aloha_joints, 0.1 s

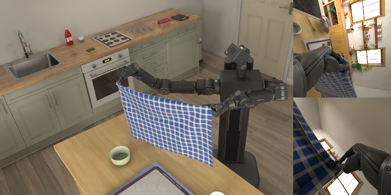R joints -22 86 86 61 103 -48 -59, 374 -749 1361, 85 -42 -33, 44 20 88, 0, tips 14 33 103, 14 46 104, 5 38 53, -8 36 47, -18 35 43. L joints 117 -2 -94 54 124 -16 117, 603 -242 1348, -2 -96 29, -84 17 52, 0, tips 12 -35 105, 15 -44 106, 5 -38 53, -9 -36 47, -18 -35 43. Torso joints 672. Camera 1780 -265 2217, -81 -19 -56, -16 98 -10
[2.046, -0.037, -1.646, 0.949, 2.167, -0.277, 2.050, 0.00, 0.012, -0.035, 0.105, 0.015, -0.044, 0.106, 0.005, -0.038, 0.053, -0.009, -0.036, 0.047, -0.018, -0.035, 0.043, -0.379, 1.498, 1.492, 1.069, 1.803, -0.836, -1.023, 0.00, 0.014, 0.033, 0.103, 0.014, 0.046, 0.104, 0.005, 0.038, 0.053, -0.008, 0.036, 0.047, -0.018, 0.035, 0.043, 0.672]

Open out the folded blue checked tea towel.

[2.051, -0.102, -1.685, 0.862, 2.162, -0.255, 2.099, 0.00, 0.015, -0.054, 0.098, 0.017, -0.026, 0.098, 0.005, -0.038, 0.053, -0.009, -0.036, 0.047, -0.018, -0.035, 0.043, -0.430, 1.633, 1.409, 0.835, 1.966, -0.789, -1.277, 0.00, 0.014, 0.042, 0.100, 0.015, 0.038, 0.101, 0.005, 0.038, 0.053, -0.008, 0.036, 0.047, -0.018, 0.035, 0.043, 0.672]
